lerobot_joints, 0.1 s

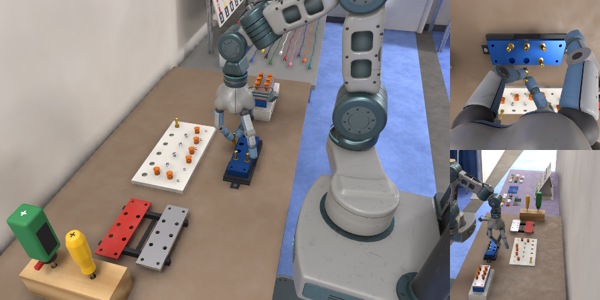R joints 77 -76 4 124 1 52 -50, 397 -171 93, 1 -1 -100, 66 75 0, 3, tips 0 -10 157, 98 0 156, 0 12 157, -107 0 151. Torso joints 582. Base. Camera 164 562 654, 26 -73 -63, -94 -33 -1
{"j1.pos": 77.3, "j2.pos": -76.1, "j3.pos": 3.6, "j4.pos": 124.5, "j5.pos": 0.5, "j6.pos": 51.5, "j7.pos": -50.1, "grip.pos": 2, "thumb_x.pos": 0.0, "thumb_y.pos": -9.7, "thumb_z.pos": 157.0, "index_x.pos": 98.1, "index_y.pos": 0.0, "index_z.pos": 155.5, "middle_x.pos": 0.0, "middle_y.pos": 12.0, "middle_z.pos": 157.3, "ring_x.pos": -107.2, "ring_y.pos": 0.0, "ring_z.pos": 151.1, "t1.pos": 581.6, "forward.pos": 0.0, "left.pos": 0.0, "turn_left.pos": 0.0}

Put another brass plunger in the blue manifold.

{"j1.pos": 78.1, "j2.pos": -77.1, "j3.pos": 3.1, "j4.pos": 127.6, "j5.pos": 0.1, "j6.pos": 49.4, "j7.pos": -49.6, "grip.pos": 0, "thumb_x.pos": 0.0, "thumb_y.pos": -0.1, "thumb_z.pos": 151.9, "index_x.pos": 97.0, "index_y.pos": 0.0, "index_z.pos": 156.1, "middle_x.pos": 0.0, "middle_y.pos": -3.1, "middle_z.pos": 149.2, "ring_x.pos": -102.4, "ring_y.pos": 0.0, "ring_z.pos": 153.6, "t1.pos": 581.6, "forward.pos": -0.1, "left.pos": 0.0, "turn_left.pos": 0.0}
